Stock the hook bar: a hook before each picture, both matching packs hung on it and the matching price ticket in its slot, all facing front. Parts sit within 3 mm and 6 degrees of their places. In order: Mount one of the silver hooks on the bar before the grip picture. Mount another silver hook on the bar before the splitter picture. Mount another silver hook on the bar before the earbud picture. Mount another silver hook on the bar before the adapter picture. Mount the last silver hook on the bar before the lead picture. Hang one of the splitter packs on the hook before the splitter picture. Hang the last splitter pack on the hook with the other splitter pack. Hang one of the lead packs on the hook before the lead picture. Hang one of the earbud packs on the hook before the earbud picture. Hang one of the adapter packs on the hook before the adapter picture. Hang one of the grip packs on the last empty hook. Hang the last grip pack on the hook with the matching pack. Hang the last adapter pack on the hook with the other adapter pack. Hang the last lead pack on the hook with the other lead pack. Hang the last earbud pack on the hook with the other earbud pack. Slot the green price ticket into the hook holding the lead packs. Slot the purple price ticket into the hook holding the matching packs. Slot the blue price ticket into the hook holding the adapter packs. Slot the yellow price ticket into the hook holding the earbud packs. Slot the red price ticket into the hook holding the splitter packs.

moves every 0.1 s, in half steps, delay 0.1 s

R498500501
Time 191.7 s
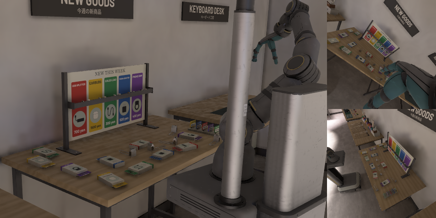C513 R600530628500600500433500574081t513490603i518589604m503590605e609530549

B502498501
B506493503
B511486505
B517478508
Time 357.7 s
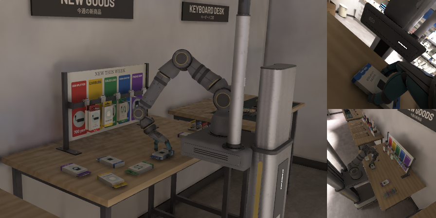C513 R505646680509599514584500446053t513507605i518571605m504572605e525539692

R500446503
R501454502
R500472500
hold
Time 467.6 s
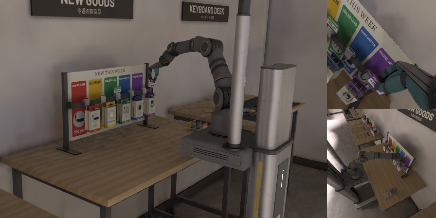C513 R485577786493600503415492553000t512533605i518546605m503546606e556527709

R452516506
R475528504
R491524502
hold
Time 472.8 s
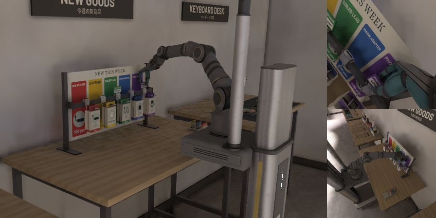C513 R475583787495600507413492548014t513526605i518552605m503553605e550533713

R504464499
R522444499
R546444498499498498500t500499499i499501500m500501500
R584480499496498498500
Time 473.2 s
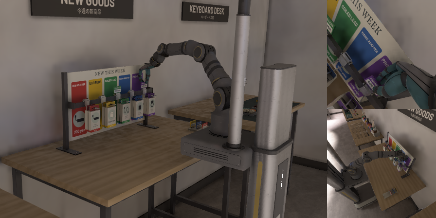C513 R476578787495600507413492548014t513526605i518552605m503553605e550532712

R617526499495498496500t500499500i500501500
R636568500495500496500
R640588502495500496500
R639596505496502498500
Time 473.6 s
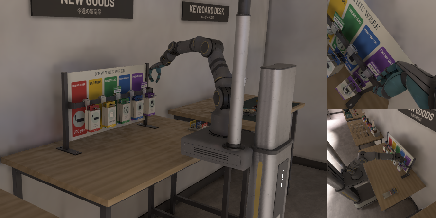C513 R493579787496600505412494547016t513525605i518553605m503554605e560525709

R639596507494504499500
R640596509
R640594512498506501500
R639594515498508501500
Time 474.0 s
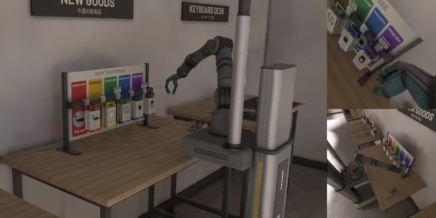C513 R516596788497600503413496549016t513525605i518553605m503554605e571524708

R638594516498510501500
R635596518500510500500
R626598520500512500500
R601596517500510500500
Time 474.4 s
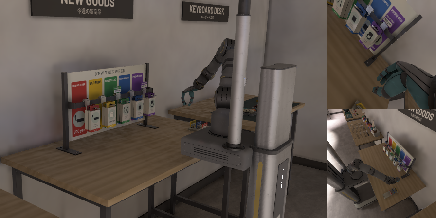C513 R537610790496600502415495552016t513525605i518553605m503554605e582527712

R571590514500510500500
R540576507
R521558504
R507534502
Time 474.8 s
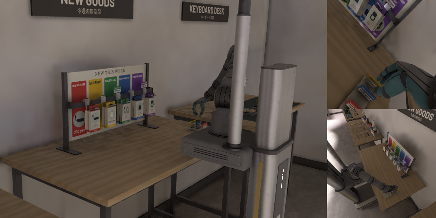C513 R554627792495600503419495558016t513525605i518553605m503554605e590535717

hold
hold
hold
hold
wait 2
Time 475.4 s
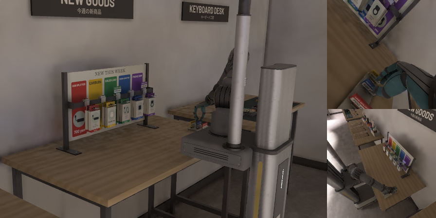C513 R555632793496600503419495558016t513525605i518553605m503554605e592537719

R498508501
R500516500
R500528500
R499534498
R497534500
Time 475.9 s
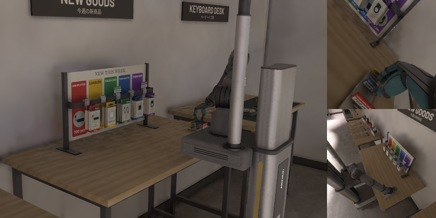C513 R555635793496600503419495558016t513525605i518553605m503554605e592538720

R497526500
R500516500
hold
hold
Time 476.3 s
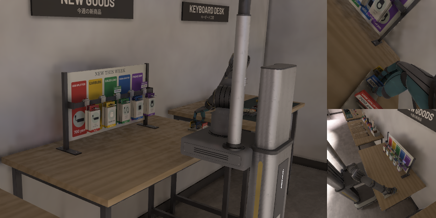C513 R555639793496600503419495558016t513525605i518553605m503554605e593541722

Rt500504500i500497500m500498500
Rt500506500i500495500m500495500
Rt500506500i500494500
Rt500505500i500494500m500495500
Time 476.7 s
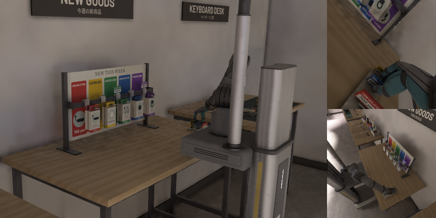C513 R555639793496600503419495558009t513529605i518550606m503551605e594542722

Rt500505500i500494500m500495500
Rt500505500i500494500m500495500
Rt500501499i500498499m500495500
Rt500506498i499496498m500499499
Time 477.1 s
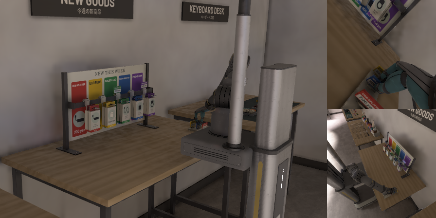C513 R555639793496600503419495558001t513532606i518545606m503546606e594542722

Rt501511496i499494497
Rt501514495i499492497m500499498
Rm500497498
R498490501t501512496
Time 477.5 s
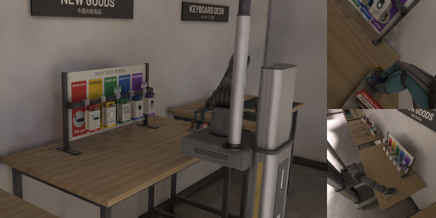C513 R555639793496600503419495558000t513533605i518545606m503546605e594542722

R498480501
R497464500
R499454498
R500452500
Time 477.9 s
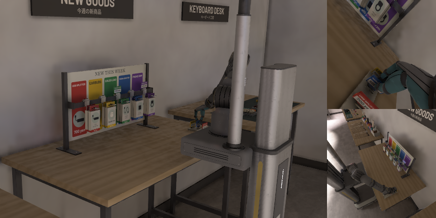C513 R555635793496600503419495558000t512533605i518545606m503546605e593540721

R500460500
R500476500
R500488500
hold
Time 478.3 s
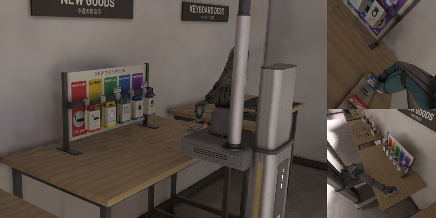C513 R555629793496600503419495558000t512533605i518545606m503546605e591536718

R498498501
hold
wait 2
R494480499t501510496
R489456498t501509497i499493498m501497499
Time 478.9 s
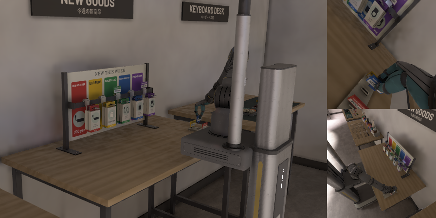C513 R555629793496600503419495558000t512533605i518545606m503546605e591536718

R468426494t501508497i499494498m501498499
R443406488502500499500t501507498
R413392481i500495498
R391390475500502497500t501507498
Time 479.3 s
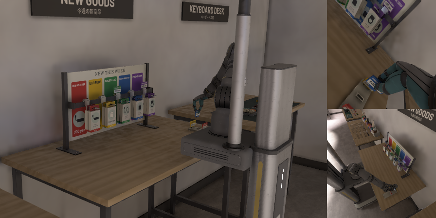C513 R551619792496600503419495558000t512533605i517545606m504546605e587530714

R375394472t501507498m500499500
R366402469
R361408465i500496498
R359412464t501506498m500498499
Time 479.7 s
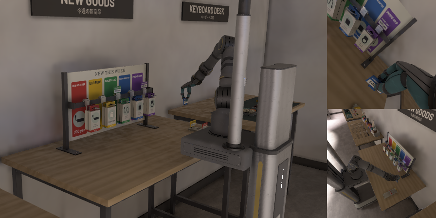C513 R531601788497600503419496559001t512533605i518545606m504547605e576522706

R357418461498502501500
R354422460i499496499
R353426459
R350430455498502501500
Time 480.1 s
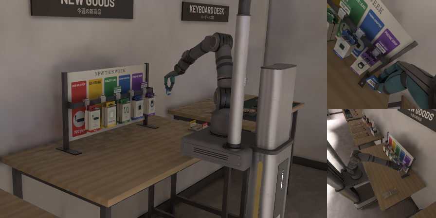C513 R507587781497600503419496559001t513533605i518545606m504547605e566519701

R351436453
R351444450498504501500
R357456451
R366474453498504501500
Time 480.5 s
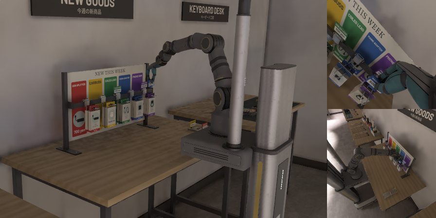C513 R482576774497600502420496560001t513533605i518545606m504547605e556521700

R393496461
R421516469500502503500
R453530481
R476536491
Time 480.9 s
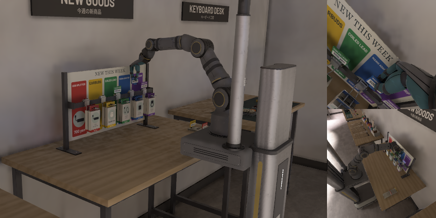C513 R462574766497600501421497561001t513533605i518545606m504547605e545526701

R490528497
R497514500
hold
hold
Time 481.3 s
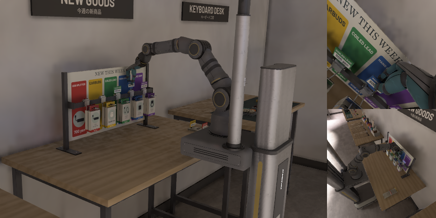C513 R459579765496600501421496561001t513533605i518545606m504547605e543527701

hold
R501500502
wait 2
R501502502502504503500
R501506502505506504500
R500508500
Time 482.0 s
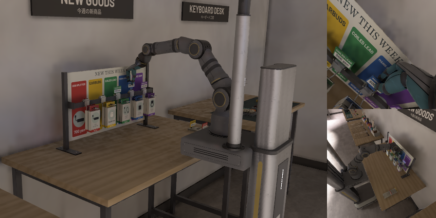C513 R459579765496600502422495562001t513533605i518545606m504547605e543527700

R500508500
R498508501
R500508503
R501508502500496500500
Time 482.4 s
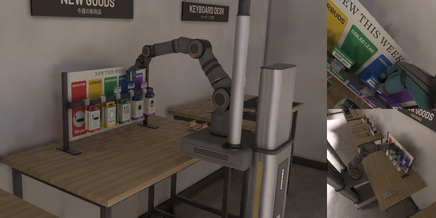C513 R459580765494600504423493563001t513533605i518545606m504547605e544526699

R501508502500492500500
R502508499500490500500
R502508499500490500500
R502508499
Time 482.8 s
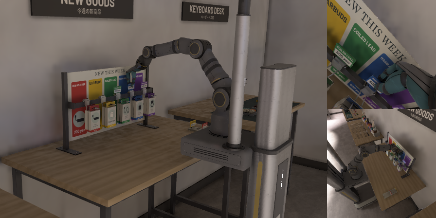C513 R459582765494600504421493561001t513533605i518545606m504547605e544527700

R501506502
hold
hold
hold
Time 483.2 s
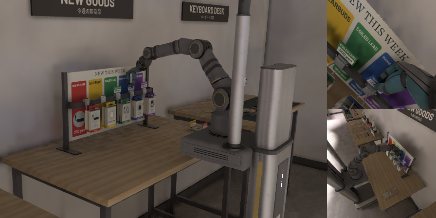C513 R459583765494600504419493559001t513533605i518545606m504547605e544527701

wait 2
Rt501503499i500498499m500499499
Rt499500500i500499500m500499500
Rt500499500i500501500m500501500
Rt500498500i500502500m500502500
Rt500498500i500503500m500503500
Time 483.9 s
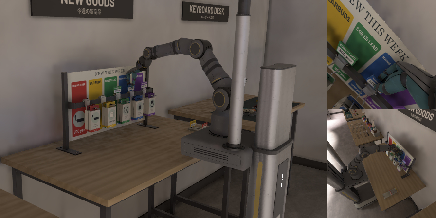C513 R459583765494600504419493559002t512532605i518546606m504547605e544527701

R500500500t500497500i500503500m500504500
Rt500495500i500506500m500505500
Rm500503500
hold
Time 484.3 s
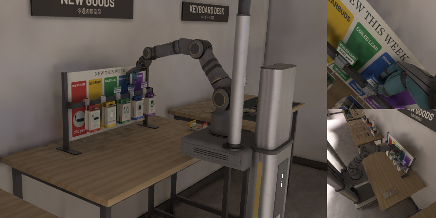C513 R459583765494600504419493559010t512528605i518550606m504551605e544527701

Ri500501499
hold
hold
hold
R501482502
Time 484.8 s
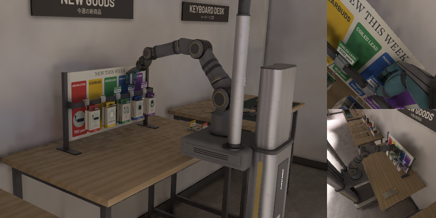C513 R459583765494600504419493559015t512526605i518553605m504553605e544527701

R503462500
R517434502
R538422504i500501500m500501500
R581448514500498500500
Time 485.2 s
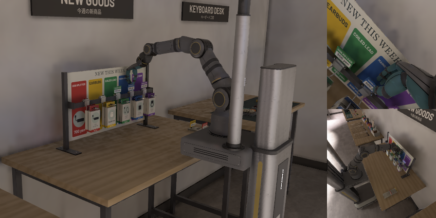C513 R460576765494600504419493559015t512526605i518553605m504553605e545526700

R620490522
R644536534499496498500
R650560539
R647576544
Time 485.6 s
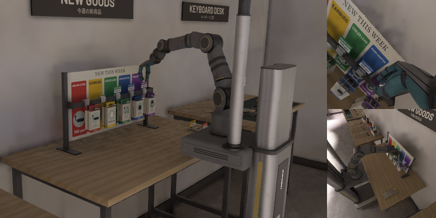C513 R480575769494600504418493557016t512526605i518554605m504553605e556520697

R642582548
R640584552
R637586554
R634588557500500497500
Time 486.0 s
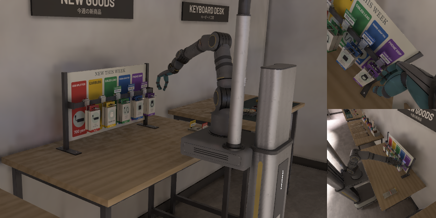C513 R504588777494600503418493557016t512526605i518554605m504553605e565518698

R632590558
R629594560
R626596563
R617602564499502498500
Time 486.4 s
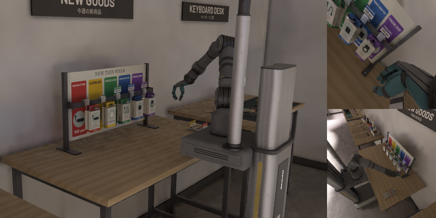C513 R526604787495600503418494557016t512526605i518554605m504553605e574522706

R606606560
R585606549
R561598537
R534580522
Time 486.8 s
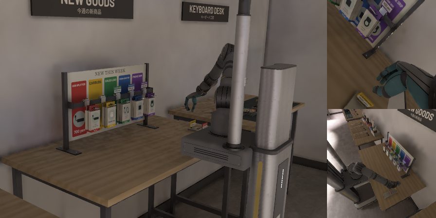C513 R543622796495600502419495558016t512526605i518554605m504553605e583532717

R517560512
R505536504
hold
hold
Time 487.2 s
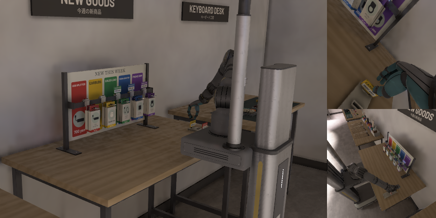C513 R547631798496600503419495558016t512526605i518554605m504553605e586540723

hold
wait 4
R500508500
R500516500
R500528500
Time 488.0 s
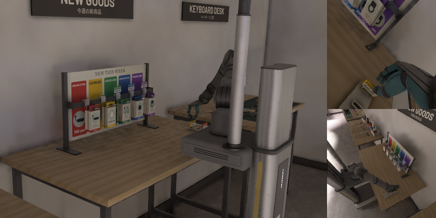C513 R547632798496600503419495558016t512526605i518554605m504553605e586540723

R501534502
R500534500501500502500
R500528500
hold
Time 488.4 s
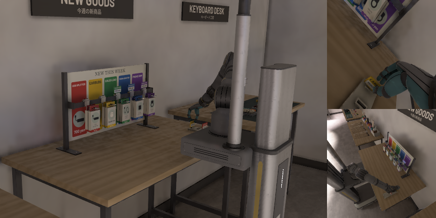C513 R547637799496600503419495558016t512526605i518554605m504553605e587543725

hold
hold
Rt500504499i500499500m500497500
Rt500506499i500496500m500495500
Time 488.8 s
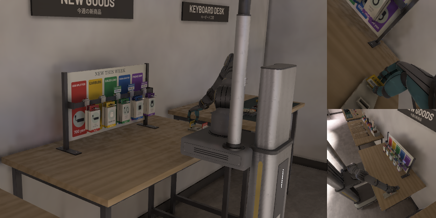C513 R547639799495600503419494558015t512526605i518554605m504553605e588545725

Rt500505500
Rt500504500i500496500m500495500
Rt500503500i500496500m500495500
R498500501t500504500i500496500m500495500
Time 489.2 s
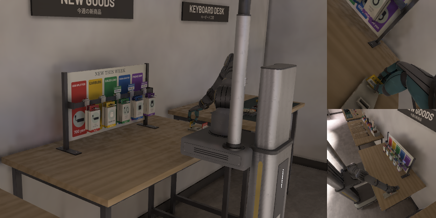C513 R547639799495600503419494558005t513532604i518549605m504548605e588545725

Rt500502500i500496500m500499500
Rt500499500i500496500
Rt500502499i500499500m500498499
Rt501507498i500498499m500497499
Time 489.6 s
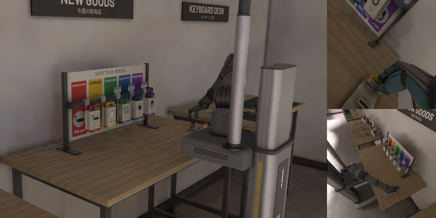C513 R547639799495600503419494558002t513531605i518546606m504546606e588545725

Rt501512496i499496498m500496498
Rt501512496i499494497m500495498
hold
R499490498
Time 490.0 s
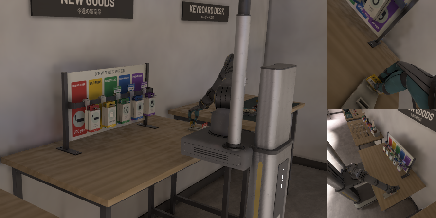C513 R547639799495600503419494558000t513533604i517546605m503545606e588545725

R499480498
R500464500
R500454500
R500454500
